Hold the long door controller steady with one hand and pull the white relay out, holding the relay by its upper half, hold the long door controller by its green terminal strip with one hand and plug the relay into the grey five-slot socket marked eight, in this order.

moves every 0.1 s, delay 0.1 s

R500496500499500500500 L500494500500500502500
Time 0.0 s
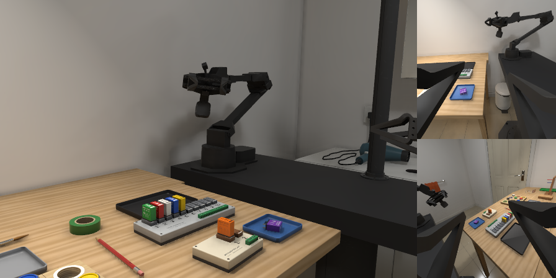C509 R501503506505508401401485493066 L584525427426509567566532568066

R501493497500498503500 L497495502497502503500
R504488491502494508500 L492496506491505504500
R506483482505488516500 L485499512484510505500
R507482473508483522500 L477503517476514507500
R506484464511478528500 L470508520470517509500
R505488456512475532500 L465511521465520511500
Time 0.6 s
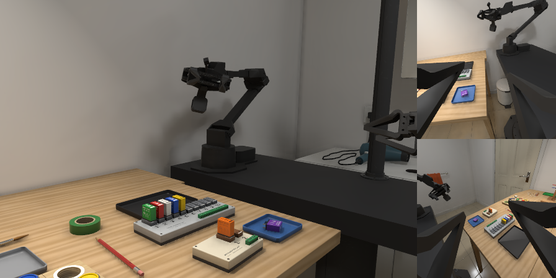C509 R502500502515516402407470481066 L580526431433517572570545555066

R503494450513472535500 L460512520462521513500
R501500446513471536500 L456513518460521515500
R499508444512470537500 L453512516460521517500
R497516442511470537500 L452511514460521518500
R494524440511470538500 L449510513461521520500
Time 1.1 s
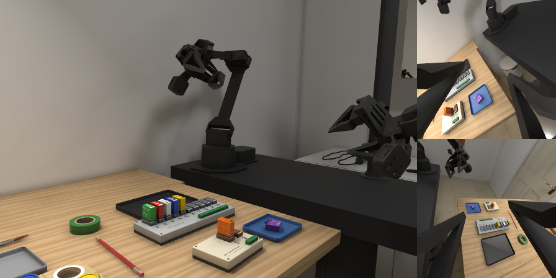C509 R503500483534545417442440444066 L566533438448545573569572505066

R492531438510470538478 L446509512461521521460
R489537438510471537500 L443509511462521522460
R487541439509471536500 L442508509462520523460
R484544441508473535500 L440507508462520523474
R482547443508474534500 L438507506462519524500
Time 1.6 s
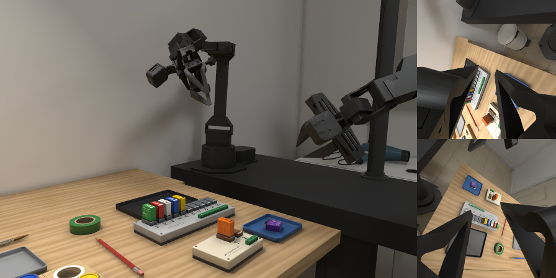C509 R498514460533573440501436423044 L546539441452566558543575450005

R479549446507475533500 L436507505462519524500
R477551449507476533500 L436508503461519523500
R474551452507477532500 L436511500460519522500
R471551453506479532500 L437514496460518520500
R469546457505481529500 L441517491462516518500
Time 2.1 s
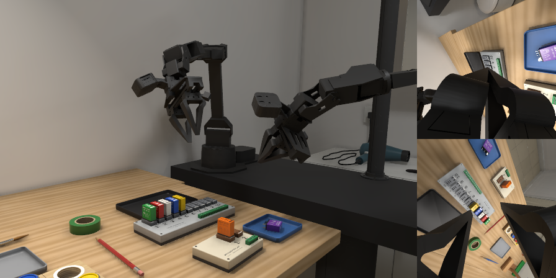C509 R489535441514589457551457425044 L523546442445576534507545411000

R470540463504484526500 L448518487465514515500
R472531471502487521500 L459516485471510511500
R475522478501491517500 L470512486477507508500
R480511484500494512500 L480506490484505506500
R488502489
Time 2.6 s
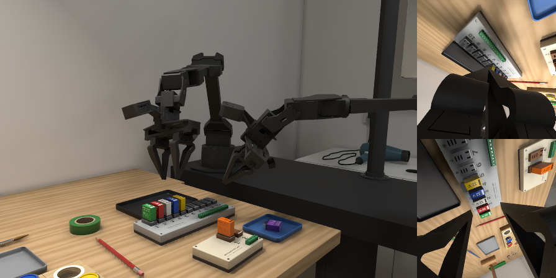C509 R479552430494594465574481435044 L507556437437577512488505401000

hold
hold
hold
hold
R500492496499500501500 L493490503500500505500
R501492496501500501500 L488492504501500508500
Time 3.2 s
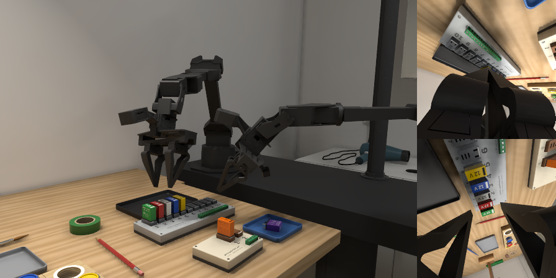C509 R476554429491594466575484436044 L505558435436577508486499401000

R502493496504501502500 L481494507501501513500
R502495496507501503500 L475495509502501517500
R502496496508501504500 L470498510503501520500
R502499496509501504500 L469502510503501522500
R501502496508501504500 L470504509503501522500
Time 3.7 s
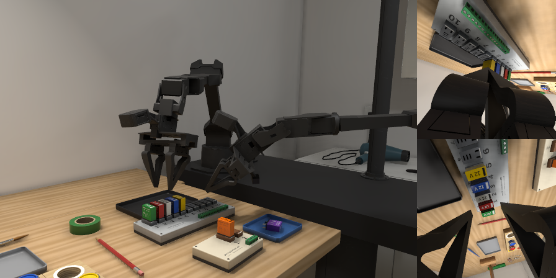C509 R477555428487596476575493434044 L496560438423563510486499401000

R501505497507501503500 L473502509502501522500
R501510498505501502500 L478504508502501520500
R501513499504501502500 L482504508502501517500
R501512499 L488504506
R501508498500500501500 L493505504
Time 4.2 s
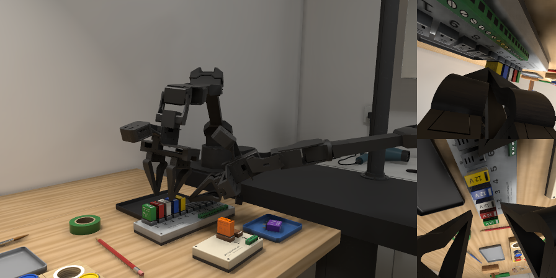C509 R477561429485598485574502433044 L489566440412545512485499401000

R501504497 L496504503500500504500
R501503498 L499506502500500501500
R501501498 L503517502500500497500
L506528501499500494500
L509539501499500491500
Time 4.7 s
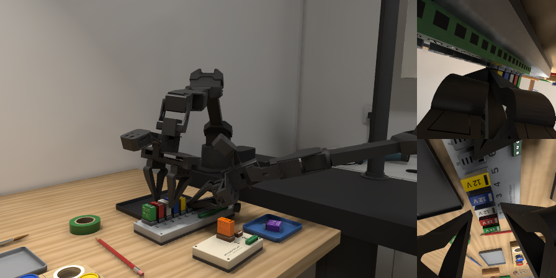C509 R477563428485598485574502433044 L488568440411543512485498401000

L512547500498500489500
L512549501
hold
L512549501
hold
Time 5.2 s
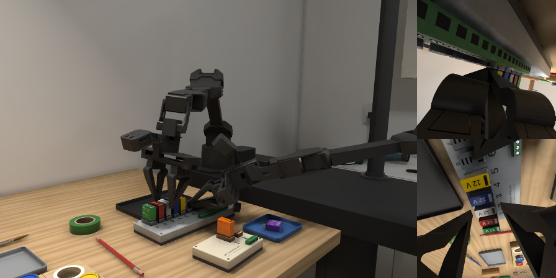C509 R477564428485598485574502433044 L488568440411544512486498401000

L512550500499501489500
R500490498498500501500 L514557500499501488500
R501485497497500501460 L515563500499500486500
R501483496496500501460 L516564500499500486500
R501483496496500501471
hold
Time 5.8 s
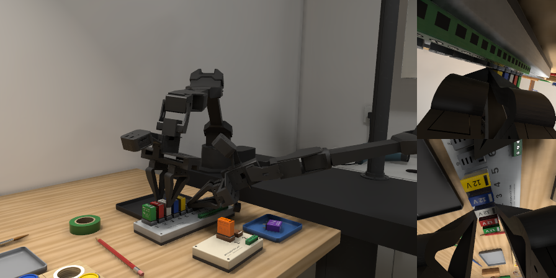C509 R477564428484598485574502433028 L488568440411544512485499401000

R501481496
R501469494494499501500
R500456492491499501500
R499448491490499502500
R499443490489499503500
R498442491 L515565500
R499442492
R500445495
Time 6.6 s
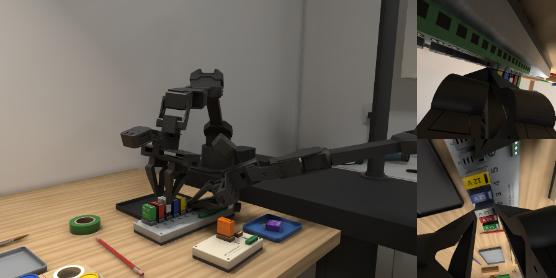C509 R477560428484597484575501433028 L488568440411544512485499401000

R502451499492500501500
R503453501493500500500
R503453502494500500500
R503452502
R501451500
